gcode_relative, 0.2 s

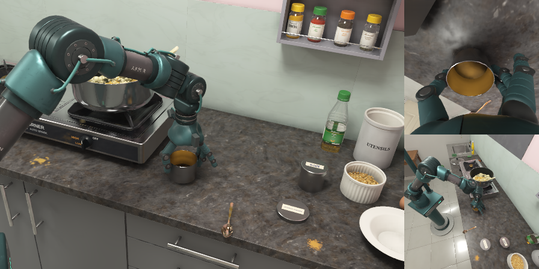R 641 213 49, 0 0 -100, 100 6 0, 77, tips 0 -52 144, 35 84 143, 12 44 144, -12 43 144, -35 84 143. Camera 235 -663 749, 39 75 -53, 90 -43 6

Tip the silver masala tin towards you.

G91 G1 X-0.3 Y-0.7 Z14.4 A0.1 B-3.5 C0.0 S61.9
M100 (index) 0.0 1.4 -0.6
M100 (little) 0.0 1.4 -0.6
